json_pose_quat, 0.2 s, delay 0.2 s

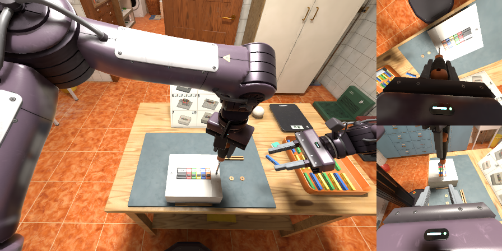R 380 -262 232, 1 86 -51, 100 -1 1, 46. L 402 -105 242, 0 0 -100, 53 85 0, 33. Base. Camera 134 -3 651, 67 1 -74, 1 -100 0
{"right": {"position": [0.380, -0.262, 0.232], "rotation": [0.346, -0.617, -0.612, -0.354], "gripper": 0.046}, "left": {"position": [0.402, -0.105, 0.242], "rotation": [0.002, -0.276, -0.961, 0.000], "gripper": 0.033}, "base": [0.000, 0.000, 0.000]}

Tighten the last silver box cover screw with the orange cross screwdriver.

{"right": {"position": [0.380, -0.263, 0.232]}, "left": {"position": [0.401, -0.107, 0.237], "rotation": [0.001, -0.482, -0.876, 0.001], "gripper": 0.000}}
